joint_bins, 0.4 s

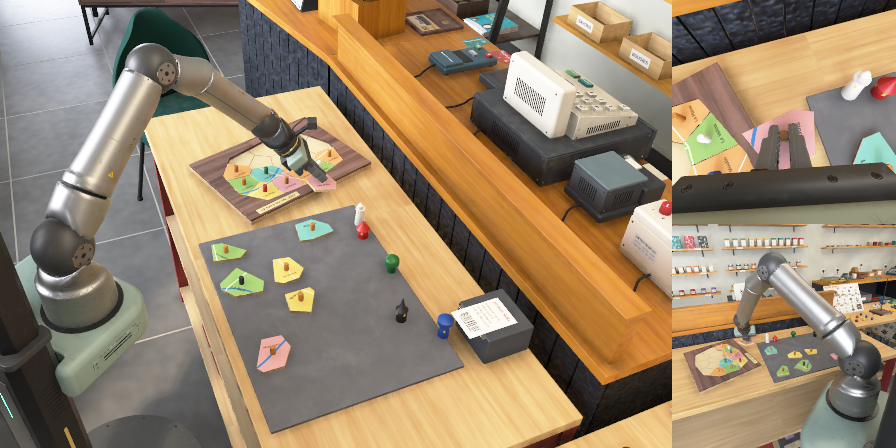R joints 0 45 -11 93 -56 22 -87, 688 -186 83, 41 -48 -78, -76 -65 1, 10. Torso joints 504. Base. Camera -535 -923 1134, 66 37 -65, 50 -87 1

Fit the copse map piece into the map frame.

140 151 166 76 140 146 79 1 128 128 128 128
